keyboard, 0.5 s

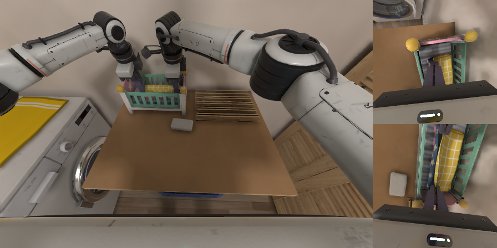R -46 358 488, 1 96 27, 2 -27 96, 6. L -208 357 492, 1 96 27, 3 -27 96, 2. Base. Head 0 52. Camera 467, 0 79 62, 100 0 0

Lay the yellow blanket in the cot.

R> f3 s10 k2 L> f3 s9 k1 x2
